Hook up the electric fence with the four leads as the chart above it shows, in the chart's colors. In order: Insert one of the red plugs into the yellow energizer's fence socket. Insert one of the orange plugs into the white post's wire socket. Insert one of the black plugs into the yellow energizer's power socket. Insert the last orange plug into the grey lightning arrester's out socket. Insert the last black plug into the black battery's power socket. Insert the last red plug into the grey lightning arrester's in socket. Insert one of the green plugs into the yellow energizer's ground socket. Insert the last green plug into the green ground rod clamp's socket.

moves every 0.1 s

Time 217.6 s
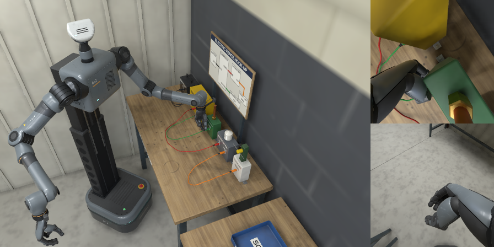C543 R344823407557582507435550443024t517527623i525566625m506567624r487540567e294753499 L527831595529565430533424444004t512463622i524443625m506443625r486457557e435779637

L515499502
hold
hold
R506499500 L514499502
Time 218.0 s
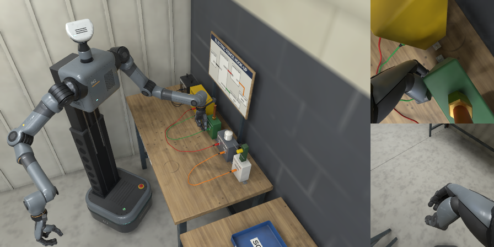C543 R343823407557582507435550443024t517527623i525566625m506567624r487540567e294753499 L528831595529565430533424444004t512463622i524443625m506443625r486457557e435779637

hold
L515499502
L516498503499499498500
L517498503
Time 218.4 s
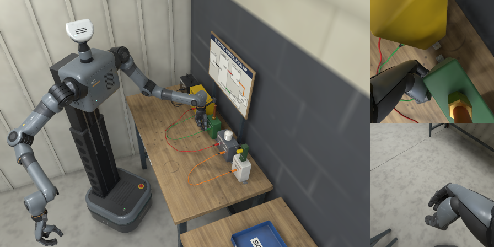C543 R344823407557582507435550443024t517527623i525566625m506567624r487540567e294753499 L528831595528565429534424444004t512463622i524443625m506443625r486457557e436779637

L517498503499499498500
hold
hold
L518498503
hold
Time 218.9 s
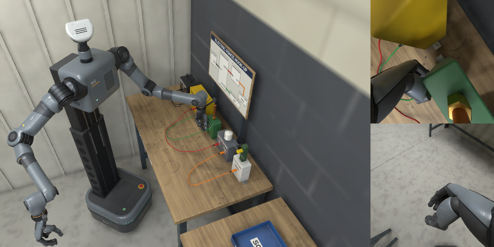C543 R344823407557582507435550443024t517527623i525566625m506567624r487540567e294753499 L528831595528564429534424445003t511463622i524443625m506443625r486457557e436779637

L510498501
L503499499499499499500
L500500498499500500500
L498500497
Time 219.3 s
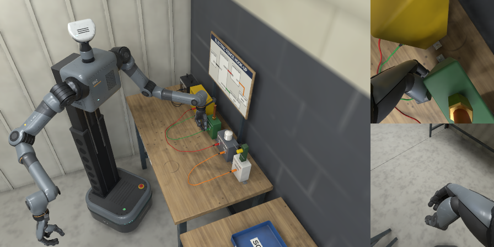C543 R345823407556582507435550442024t517527623i525566625m506567624r487540567e294753499 L527831595529564429535424446003t512463622i524443625m506443625r486457557e434780637

R498501500 L498499496
hold
R499500500
hold
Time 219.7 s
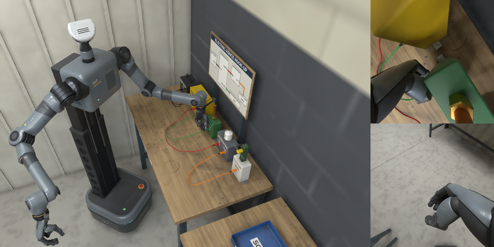C543 R345823407556582507435550442024t517527623i525566625m506567624r487540567e294753499 L527831595529564429534424445003t513463622i524443625m506443625r486457557e434780637

Lt508463481i498524490m500521489
L500500497t503486496i499508498m500508497
L501500498t500501500i500499500m500499500
Lt500501500
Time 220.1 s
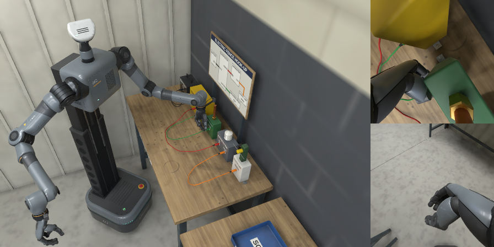C543 R344823407557582507435550443024t517527623i525566625m506567624r487540567e294753499 L527830595529564429534423445007t513465623i525441626m506442626r486457557e434780637

L500500497t500501499i500498499m500498499
Lt500502499i500499499m500499499
R501500499 L498499498t501505500i500495499m500495499r500501501
L495496501t503510501i501492499m500491499r500501505
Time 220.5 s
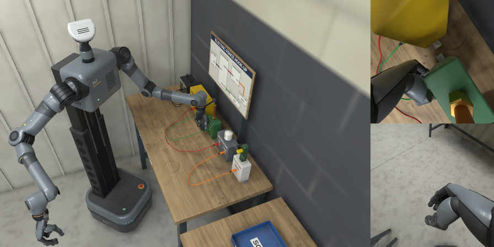C543 R345823407557582507435550443024t517527623i525566625m506567624r487540567e294753499 L527830595529564428534423445014t513468622i525437625m506438625r487458557e434780637

R500500500 L490493504500500499500t503507501i501492499m500491499
L482490504501500496500t503503501i500497500m500496500r500501505
R500500501 L474488501503500493500m500501500r500501505e470512513
L470488497504500490500i500502500r500501505
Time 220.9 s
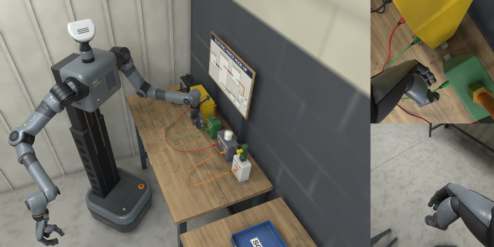C543 R345823407556582507435550443024t517527623i525566625m506567624r487540567e294753499 L519826596534563431528423443024t516473624i525432625m506433624r487459564e425784641

R500500500 L469489494505500489500
L472491492504501489500
L478492493503501491500
L488496496502500495500
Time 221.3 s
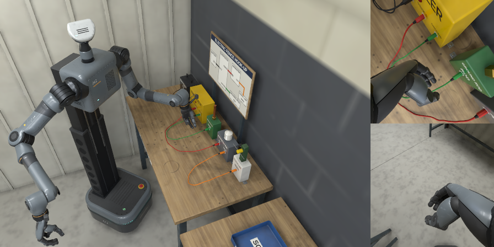C543 R345823407557582507435550443024t517527623i525566625m506567624r487540567e294753499 L508822594543562434517423439023t516473624i525433625m506434624r487459566e411787644

hold
hold
hold
L492495497499500498500t500503500i500497500m500497500
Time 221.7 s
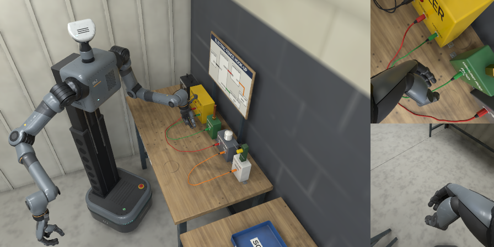C543 R345823407556582507435550443024t517527623i525566625m506567624r487540567e294753499 L508822593544561434516423439023t516473624i525433625m506434624r487459567e410787644

R499500500 L483488494498500495500t500509500i501492500m500491500
L474483491497501492500t500514500i501486500m500486500
L470481489496501490500m500488500
L474484490496500492500e470499508
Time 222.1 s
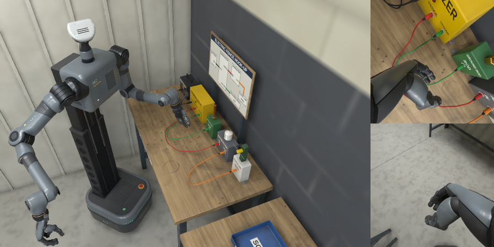C543 R345823407557582507435550443024t517527623i525566625m506567624r487540567e294753499 L497814589550553431506419442049t516486624i527420625m506420624r487459567e398788646

L482488493497500494500
L492494496
hold
L501501500500500500500
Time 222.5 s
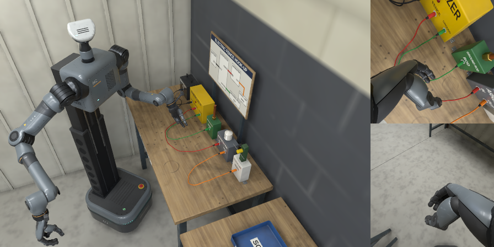C543 R345823407557582507435550443024t517527623i525566625m506567624r487540567e294753499 L494812588552549430503417444052t516487624i527419625m506419624r487459567e392788648

hold
hold
hold
hold
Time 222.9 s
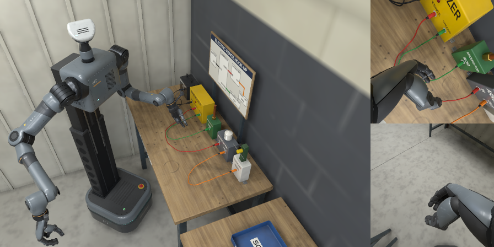C543 R345823407557582507435550443024t517527623i525566625m506567624r487540567e294753499 L494812588552549431503417444052t516487624i527419625m506419624r487459567e392788648

L500500500
hold
hold
hold
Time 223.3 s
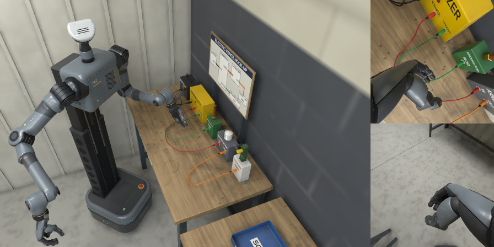C543 R345823407557582507435550443024t517527623i525566625m506567624r487540567e294753499 L494812588552549431503417444052t516487624i527419625m506419624r487459567e392788648

hold
hold
hold
hold
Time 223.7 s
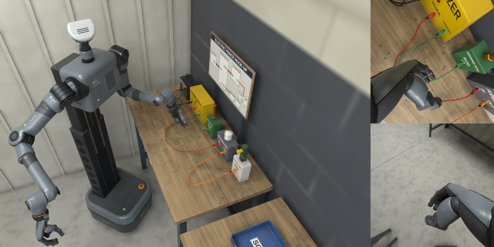C543 R345823407557582507435550443024t517527623i525566625m506567624r487540567e294753499 L494812588552549431503417444052t516487624i527419625m506419624r487459567e392788648

done
